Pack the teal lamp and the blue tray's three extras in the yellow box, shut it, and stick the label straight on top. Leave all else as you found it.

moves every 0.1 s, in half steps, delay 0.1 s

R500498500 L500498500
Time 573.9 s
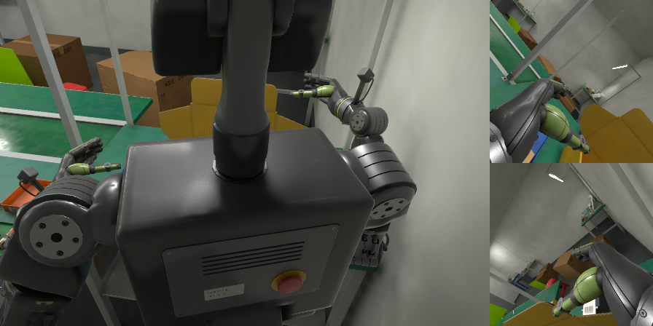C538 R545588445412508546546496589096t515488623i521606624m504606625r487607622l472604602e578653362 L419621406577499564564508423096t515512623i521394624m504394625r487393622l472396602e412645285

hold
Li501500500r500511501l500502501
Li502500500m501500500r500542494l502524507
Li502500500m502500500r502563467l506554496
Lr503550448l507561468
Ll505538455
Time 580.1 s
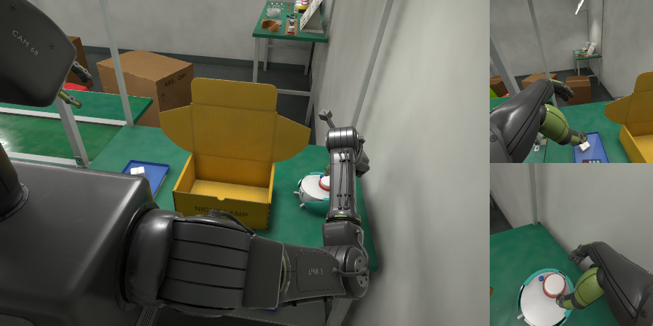C538 R578645425487593533593500536071t515504624i524590626m506590625r490540566l478539559e549629328 L405586424553578532506534406072t515497625i524410626m506409625r490460566l479461560e325605362

hold
hold
hold
hold
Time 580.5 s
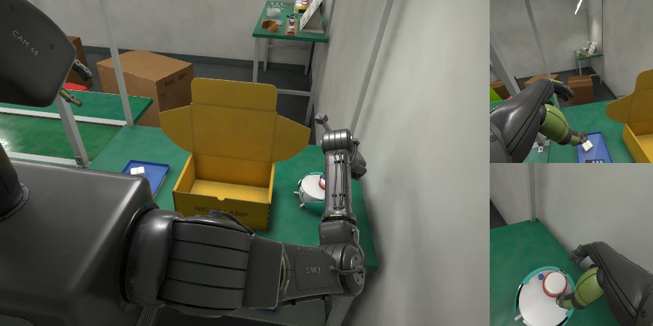C538 R578647425488594532594500535071t515504624i524590626m506590625r490540566l478539559e548629329 L406585424552579533506535406072t515497625i524410626m506409625r490460566l479461560e326605363

L500498498
R498496498 L498496496
hold
hold
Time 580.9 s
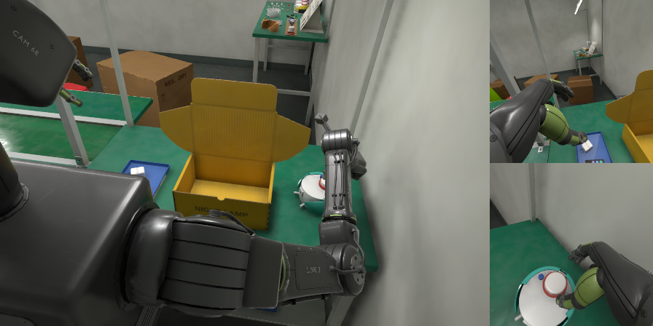C538 R578647425488594532594500535071t515504624i524590626m506590625r490540566l478539559e548629329 L406585424552579533506535406072t515497625i524410626m506409625r490460566l479461560e326605363

hold
hold
R495522506
R489546513 L500498498
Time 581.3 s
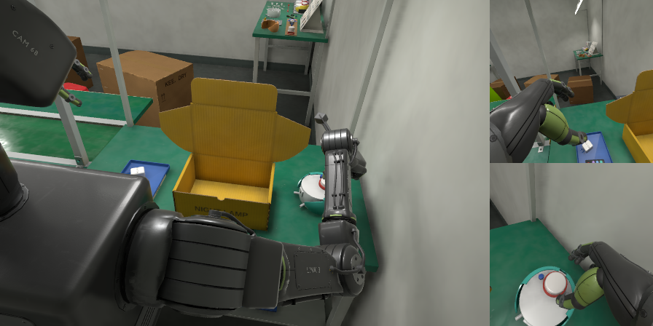C538 R578647425488594532594500535071t515504624i524590626m506590625r490540566l478539559e548629329 L405585424552579533506535406072t515497625i524410626m506409625r490460566l479461560e326604363

R487548513
R491534511
R493524507
R494520504
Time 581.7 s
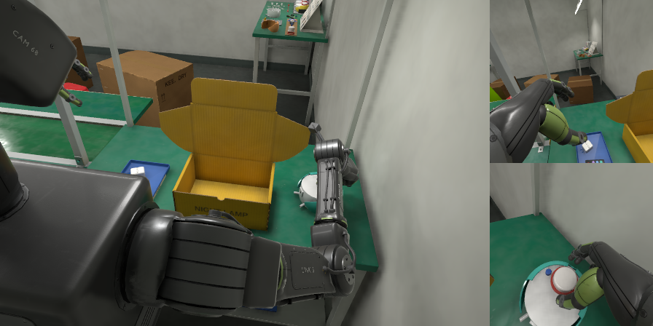C538 R576657428488594532593500536071t515504624i524590626m506590625r490540566l478539559e545632330 L406585424552579533506535406072t515497625i524410626m506409625r490460566l479461560e326604363

R496510502
hold
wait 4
R500496496
hold
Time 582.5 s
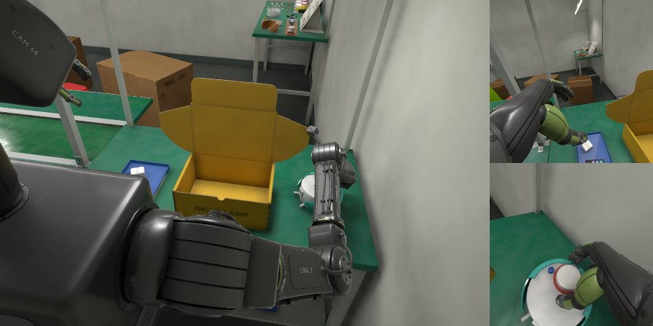C538 R575660429488594532594500535071t515504624i524590626m506590625r490540566l478539559e544632331 L405585424552579533506535406072t515497625i524410626m506409625r490460566l479461560e326604363

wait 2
Rt500506500i500496500m500495500
hold
Rt500506500i500496500m500495500
Rt500505500i500495500m500495500
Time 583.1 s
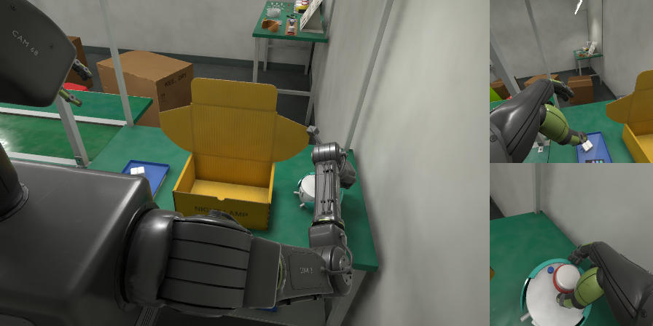C538 R575659429488594532594500535064t515508624i524587626m506587625r490540566l478539559e544632330 L405585424552579533506535406072t515497625i524410626m506409625r490460566l479461560e326604363

Rt500505500m500495500
Rt500499500i500495500m500495500
Rt500499500i500495500m501500500
Ri500495500
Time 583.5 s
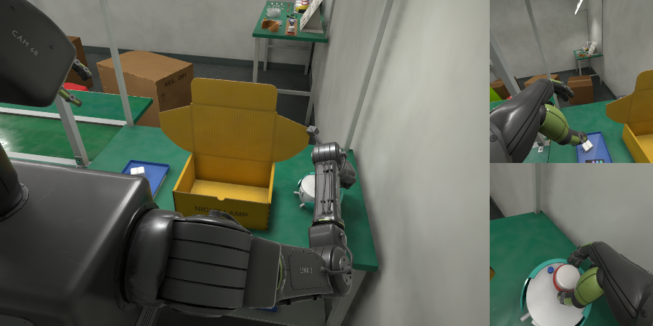C538 R575659429488594532594500535057t515510624i524582626m506584625r490540566l478539559e544632330 L405585424552579533506535406072t515497625i524410626m506409625r490460566l479461560e326604363

Ri500495500m500501500
Ri500498500
Rt500509500i499497500m499496500r500500499l501500499
Rr500500498
Rt500509500i499496500m500496500l501500498
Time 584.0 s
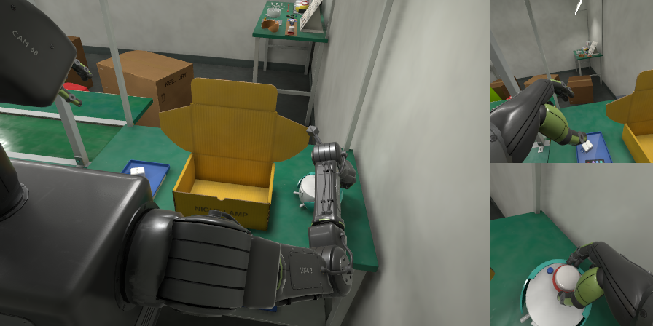C538 R575659429488594532594500535055t515510624i524578626m506583625r490540566l479539559e544632331 L405585424552579533506535406072t515497625i524410626m506409625r490460566l479461560e326604363

Ri500496499r500501498
Rm500496499
hold
Rr500500499
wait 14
R502496500
R502492500
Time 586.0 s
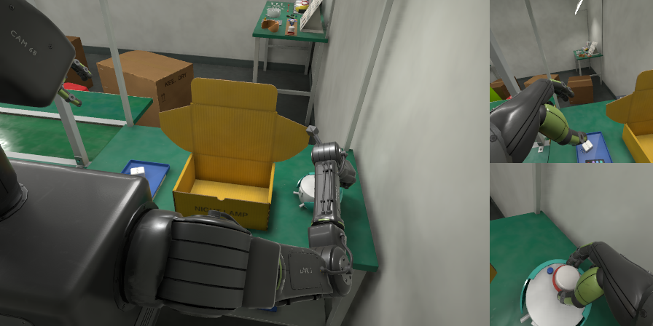C538 R575659429488594532594500535053t515511625i524576625m506582625r490541563l479539557e544632331 L405585424552579533506535406072t515497625i524410626m506409625r490460566l479461560e326605363

Rt501509499i499497500m500497500
R500494498502500500500i499496500
Ri500495500m500496500
R498496498t500507499m500495499l500501499
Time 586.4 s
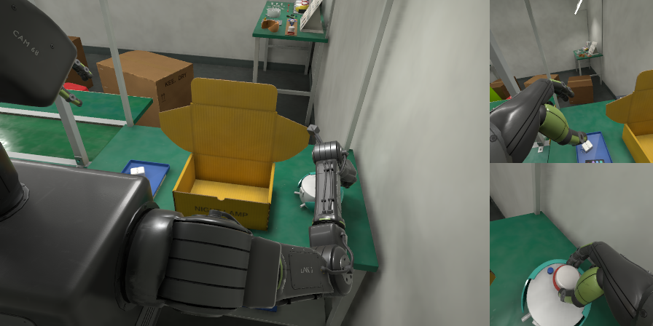C538 R575659429488594532594500535048t516515624i523576625m506580625r490541563l479539557e544632331 L406585424552579533505535406072t515497625i524410626m506409625r490460566l479461560e326605363

Rt500509499i500494499m500494499
Rt500510499i499493499m500494499r500500499
Rt500511499m500493499l500500499
Rt500513499i499493499r500500499
hold
Rt500515498i499491499m500492499r500501499
hold
Rt500517497i499490498m500490498r500501499l500500499
hold
Rt501519496i499489497m500489497r500500499
Rt501520496i499488497r500500499l500501499
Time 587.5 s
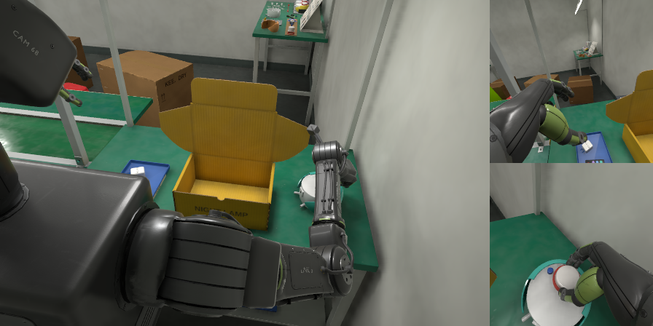C538 R575658429488594532594500535045t516516624i524574625m506579625r490542560l478540555e544632331 L406585424552579533506535406072t515497625i524410626m506409625r490460566l479461560e326604363

Rt501521496
Rt501523495m500488497r500500499
Rt501524495i498487497l501500499
hold
R500494498t501526494i498486497m500487497r499501499
R500472498
R498446496500498500500t501528493i498485497m500486496r500501499l500500499
R487422485502488500500t503529492m500485496r500500499e524478494
